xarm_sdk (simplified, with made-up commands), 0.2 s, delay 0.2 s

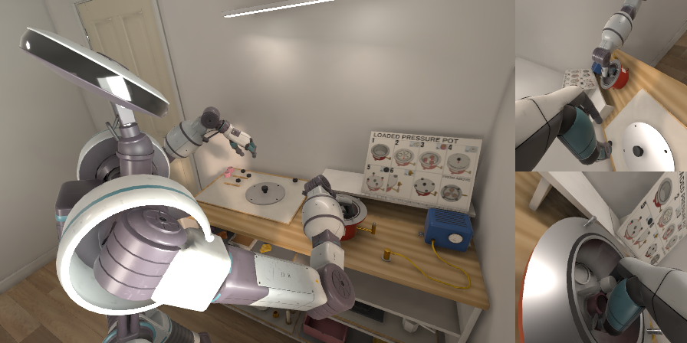R 789 22 867, 0 -36 -93, 100 3 -1, 25, tips 21 27 153, 22 88 154, 9 55 81. L 550 449 1140, 38 28 -88, -58 82 1, 27, tips 21 -25 153, 22 -91 155, 9 -54 93. Base. Camera 76 -598 1640, 39 79 -46, 87 -49 -10
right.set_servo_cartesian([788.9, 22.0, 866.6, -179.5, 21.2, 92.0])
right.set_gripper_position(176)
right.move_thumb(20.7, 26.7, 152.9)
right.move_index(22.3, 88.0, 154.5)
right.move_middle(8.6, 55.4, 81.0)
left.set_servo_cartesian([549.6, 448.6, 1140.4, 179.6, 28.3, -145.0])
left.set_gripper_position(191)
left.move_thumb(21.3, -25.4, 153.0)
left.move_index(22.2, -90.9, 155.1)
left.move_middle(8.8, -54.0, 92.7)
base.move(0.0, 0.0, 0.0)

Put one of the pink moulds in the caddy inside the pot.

right.set_servo_cartesian([788.9, 22.0, 860.7, -179.5, 21.1, 92.0])
right.set_gripper_position(67)
right.move_thumb(20.7, 31.9, 152.0)
right.move_index(23.0, 82.5, 153.7)
right.move_middle(8.6, 55.4, 80.9)
left.set_gripper_position(188)
left.move_thumb(21.4, -25.5, 153.0)
left.move_index(22.2, -90.8, 155.0)
left.move_middle(8.8, -54.0, 92.4)
base.move(0.0, -0.1, 0.0)
